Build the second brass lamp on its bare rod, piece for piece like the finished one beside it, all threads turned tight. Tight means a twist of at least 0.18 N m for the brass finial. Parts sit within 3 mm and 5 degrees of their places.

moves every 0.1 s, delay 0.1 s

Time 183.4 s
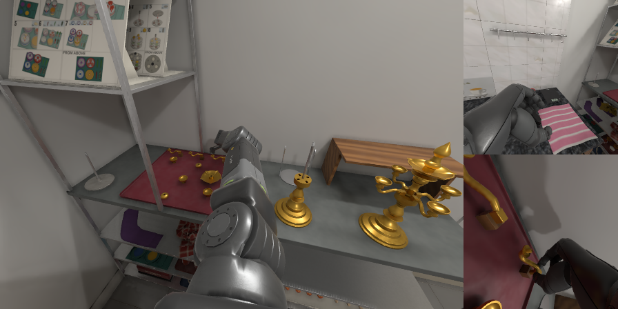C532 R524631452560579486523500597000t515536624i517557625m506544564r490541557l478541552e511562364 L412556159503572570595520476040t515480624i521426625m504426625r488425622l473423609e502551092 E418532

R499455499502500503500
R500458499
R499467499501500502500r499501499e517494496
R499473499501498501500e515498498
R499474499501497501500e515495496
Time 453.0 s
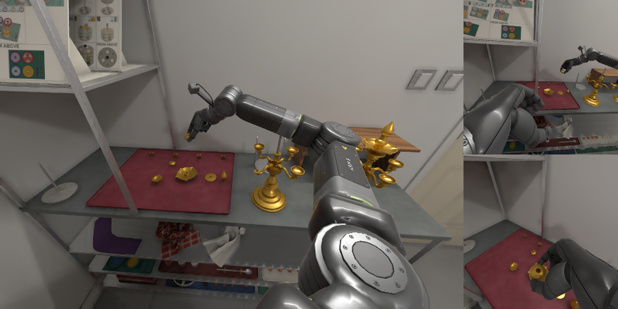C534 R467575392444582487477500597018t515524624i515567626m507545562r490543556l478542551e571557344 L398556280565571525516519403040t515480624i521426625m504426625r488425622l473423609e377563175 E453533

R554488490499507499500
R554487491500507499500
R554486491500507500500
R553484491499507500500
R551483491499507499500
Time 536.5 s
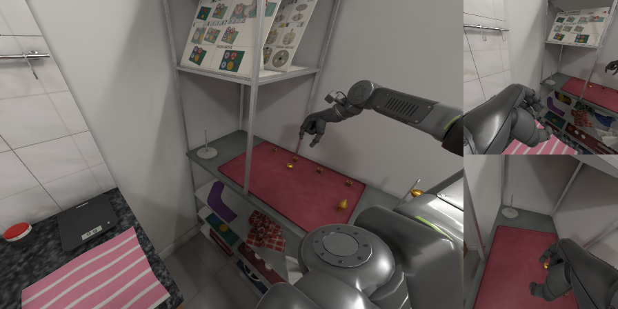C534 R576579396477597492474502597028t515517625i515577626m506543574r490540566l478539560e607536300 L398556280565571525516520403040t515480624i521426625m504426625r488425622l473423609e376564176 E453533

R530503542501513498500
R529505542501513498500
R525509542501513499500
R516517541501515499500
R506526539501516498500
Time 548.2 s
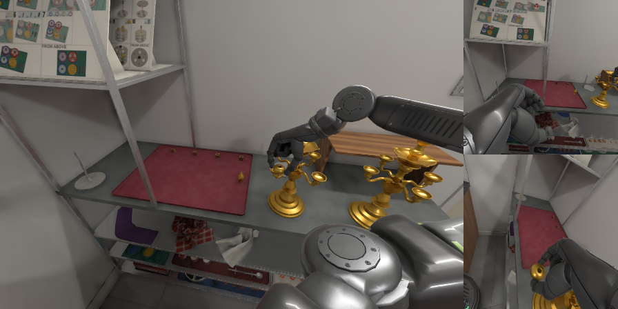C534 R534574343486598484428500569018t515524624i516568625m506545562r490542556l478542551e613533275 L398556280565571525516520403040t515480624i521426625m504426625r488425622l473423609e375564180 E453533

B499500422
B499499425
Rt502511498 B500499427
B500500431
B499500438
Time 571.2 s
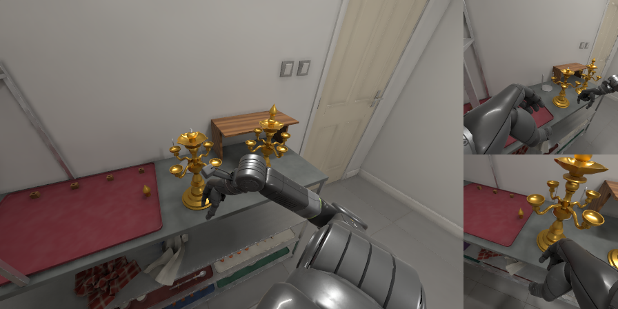C534 R477612338465590473464514592027t515517625i515575625m506544574r490540566l478539560e569604329 L398556280565571525516519403040t515480624i521426625m504426625r488425622l473423609e377563176 E453533

R462491490504504490500
R457490488504504489500
R456489488504504489500e424485521
R458490488505504489500e438460526
R461491489505504489500e448443527
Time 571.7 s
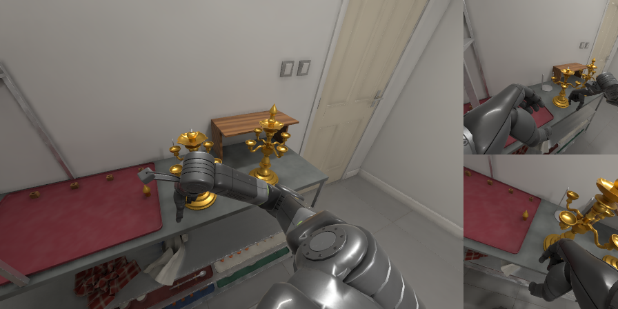C534 R457608333482597481474514596027t515517625i515575625m506544574r490540566l478539560e532597342 L398556280565571525516519403040t515480624i521426625m504426625r488425622l473423609e377563176 E453533

R461491490504504489500e448439519
R461490490504504489500e446443508
R470492492503503492500e458458500
R481494495502502495500e473476497
R492497498e488489498
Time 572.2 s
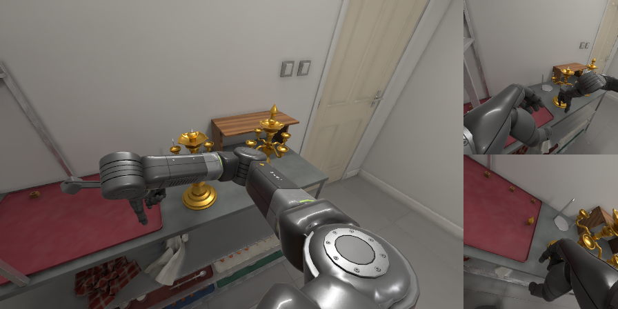C534 R439604329499599489483511598027t515517625i515575625m506544574r490540566l478539560e509573347 L398556280566571525516520403040t515480624i521426625m504426625r488425622l473423609e377563176 E453533

hold
R502499500
hold
hold
hold
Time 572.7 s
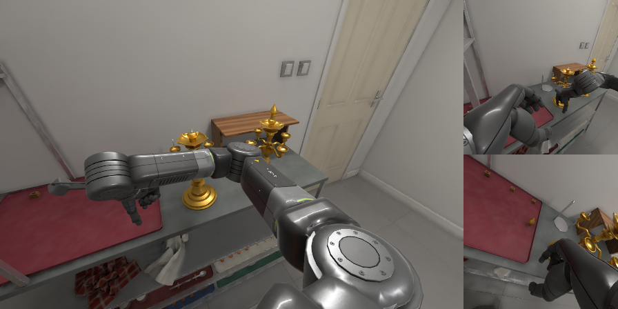C534 R437604329500599489484511598027t515517625i515575625m506544574r490540566l478539560e508572347 L398556280565571525516520403040t515480624i521426625m504426625r488425622l473423609e377563176 E453533

R502499500
hold
hold
hold
hold
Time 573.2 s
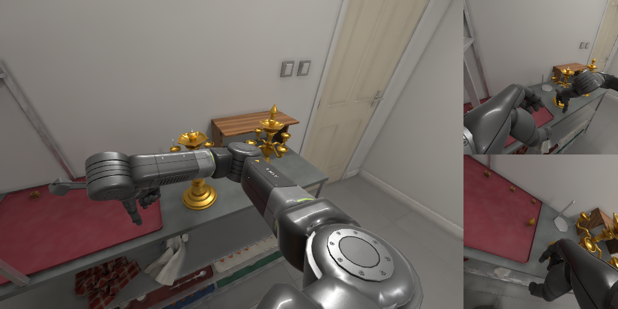C534 R437604329500599489484511598027t515517625i515575625m506544574r490540566l478539560e508572347 L398556280565571525516520403040t515480624i521426625m504426625r488425622l473423609e377563176 E453533

R498500505e500493501
R494502512501501499500e499485502
R489505523502503499500e498480502
R483507531502505500500e497479501
R479507539502506501500e494484499
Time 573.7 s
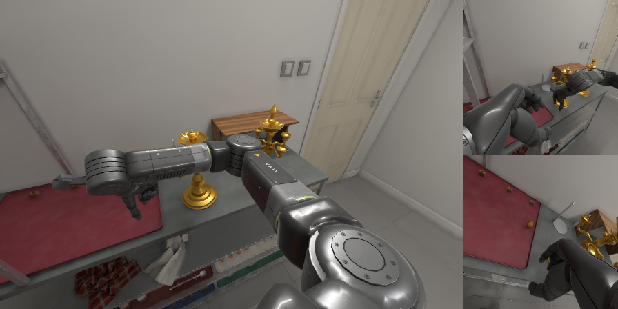C534 R432606338501600491488509599027t515517625i515575625m506544574r490540566l478539560e508564347 L398556280565571525516520403040t515480624i521426625m504426625r488425622l473423609e377563176 E453533

R477508542502506500500e488492496
R476510544502506500500e484499494
R475509544503506501500e481501492
R476510544504506501500e479503490
R477512543503506501500
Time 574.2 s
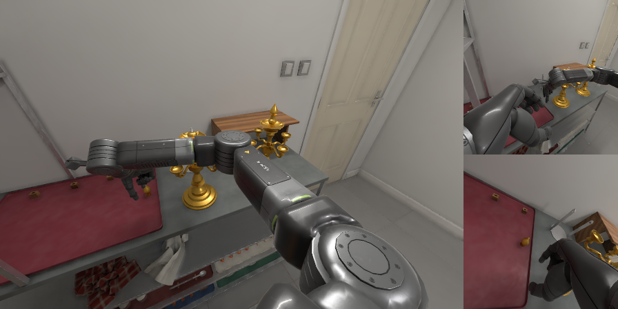C534 R419611361500600495499505600027t515517625i515575625m506544574r490540566l478539560e499563344 L398556280565571525516519403040t515480624i521426625m504426625r488425622l473423609e377563175 E453533

R480517541503506500500
R484520538503506500500
R488523533503506500500
R491523528503505501500
R494518520502503501500
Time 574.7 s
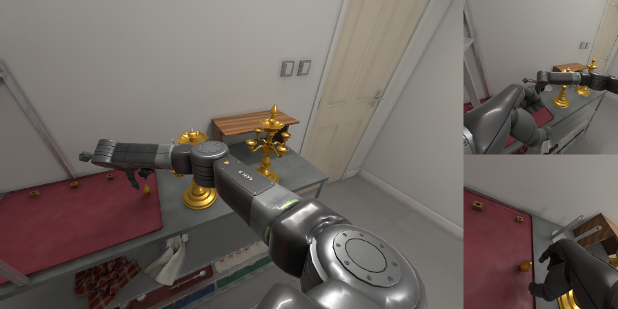C534 R411622380501600498509501600027t515517625i515575625m506544574r490540566l478539560e486567335 L398556280565571525516520403040t515480624i521426625m504426625r488425622l473423609e378563175 E453533

R497512512502502500500
R499506506
hold
hold
R502499499
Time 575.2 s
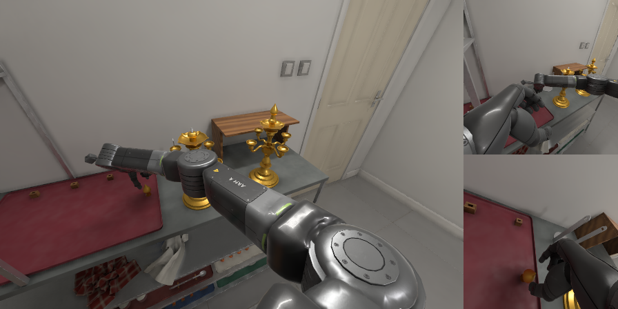C534 R410626384501600500511500599027t515517625i515575625m506544574r490540566l478539560e481569331 L398556280565571525516520403040t515480624i521426625m504426625r488425622l473423609e377563175 E453533

hold
hold
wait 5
R503503499
R503509499
R503516499
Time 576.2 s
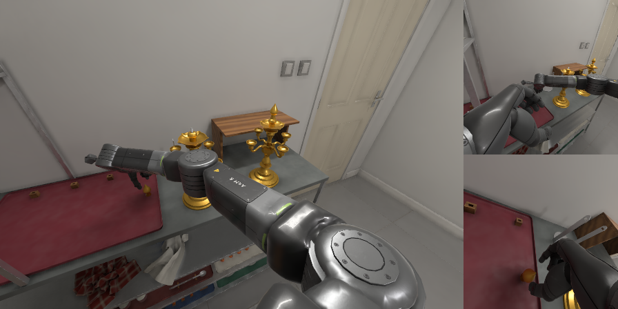C534 R410627384501600500511500599027t515517625i515575625m506544574r490540566l478539560e482570332 L398556280565571525516520403040t515480624i521426625m504426625r488425622l473423609e377563175 E453533

R502521499500500501500
R502520500
R502516500
R501508500
hold
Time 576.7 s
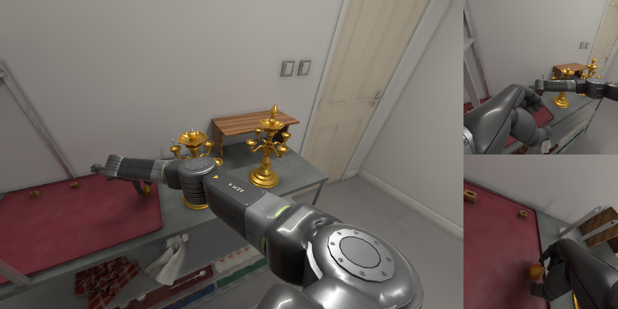C534 R410636383500600500511500599027t515517625i515575625m506544574r490540566l478539560e481575330 L398556280565571525516520403040t515480624i521426625m504426625r488425622l473423609e377563175 E453533

R502499500
Rt500504500i500497500
Rt500509500i500492500
Rt500503500i500496500
Rt500506499i500494499m500500499r500500499l500500499
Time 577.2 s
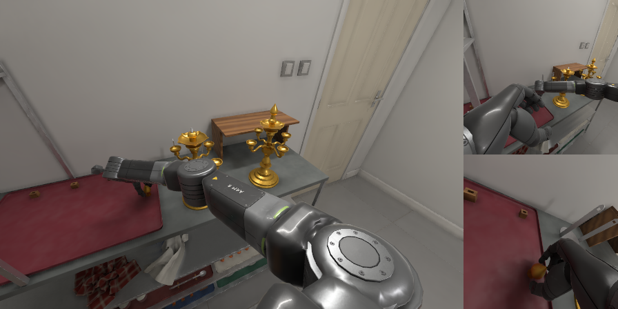C534 R410637383500600500511500599019t515523625i515571626m506544574r490540566l478539560e481575330 L398556280565571525516520403040t515480624i521426625m504426625r488425622l473423609e377563175 E453533

Rt500510498i501490498m500500497r500500497l501500497
Rt501515496i502486496
Rm500500497r500500497l501501497
Rt501514497i501487497m500500497r500500497l501500497
Rt501513497m500500497l500500498
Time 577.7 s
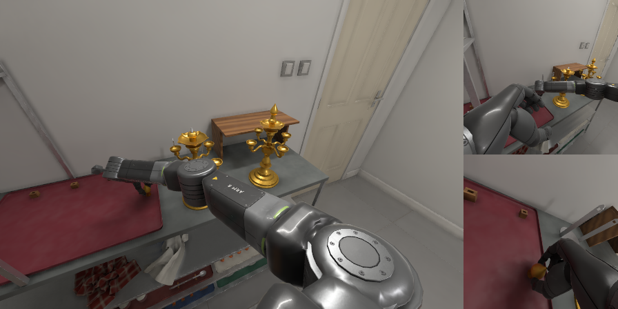C534 R410637383500600500511500599015t515526624i516568625m506544571r490540562l479540556e481575330 L398556280565571525516520403040t515480624i521426625m504426625r488425622l473423609e377563175 E453533

Rm500500497r500500497l500500498
Rm500500497l500500498
R502498500m500500497r500501497l500501498
R502493500
R502486500m500500497l500501498
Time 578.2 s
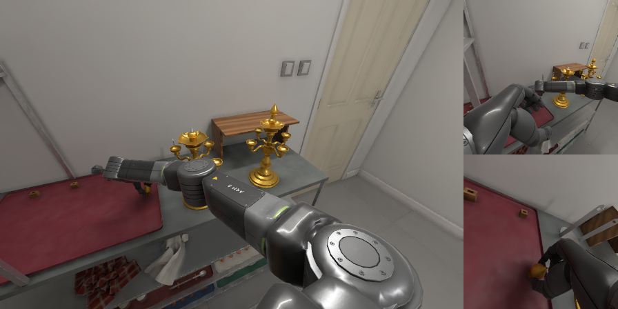C534 R410637383500600500511500599015t515526624i515568625m507544566r491540558l479540553e481575330 L398556280565571525516520403040t515480624i521426625m504426625r488425622l473423609e377563175 E453533

R501478500500498500500r499501499
R501471499500495500500
R501461499500490500500
R502456500499486500500m500501499r500502499l500501499
R502459500499487500500e515478513
